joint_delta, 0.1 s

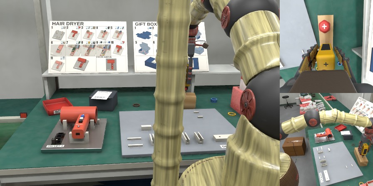R joints -8 52 12 44 1 72 -85, 835 111 156, 0 1 -100, 100 5 0, 62. Torso joints 316. Base. Camera -377 196 475, 94 11 -32, 12 -99 1

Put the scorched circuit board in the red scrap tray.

R500493484491500533500500 B500500500
